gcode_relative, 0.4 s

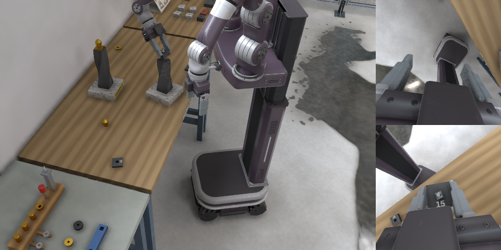R 384 -85 264, -40 53 -75, 79 61 1, 46. L 302 358 322, 1 0 -100, 29 -96 0, 94. Base. Camera 496 1361 1224, -11 -70 -71, -99 14 2

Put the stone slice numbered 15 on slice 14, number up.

T1 G91 G1 X-0.3 Y0.4 Z-25.5 A0.0 B0.3 C-0.4 S61.5
